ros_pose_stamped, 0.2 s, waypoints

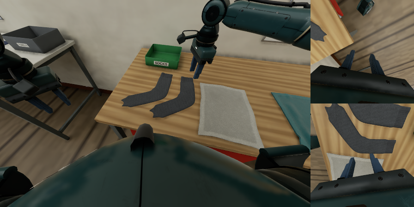R 484 -215 994, 1 -1 -100, 100 -1 1, 45. L 344 307 992, 0 0 -100, -53 85 0, 45. Base. Head -5 52. Camera 104 -6 1275, 61 -5 -79, -9 -100 0
right_pose: {position: {x: 0.4844, y: -0.2155, z: 0.9945}, orientation: {x: 0.710, y: 0.704, z: 0.000, w: 0.004}}
right_gripper: {position: 0.0447}
left_pose: {position: {x: 0.3440, y: 0.3065, z: 0.9923}, orientation: {x: 0.274, y: -0.962, z: -0.001, w: 0.001}}
left_gripper: {position: 0.0447}
base: {forward: 0.0000, left: 0.0000, turn_left: 0.000}
head: {pan: -0.085, tilt: 0.909}

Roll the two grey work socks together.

right_pose: {position: {x: 0.4946, y: -0.2194, z: 0.9855}, orientation: {x: 0.717, y: 0.697, z: 0.002, w: 0.003}}
left_pose: {position: {x: 0.3477, y: 0.2796, z: 0.9838}, orientation: {x: 0.266, y: -0.964, z: -0.001, w: 0.001}}
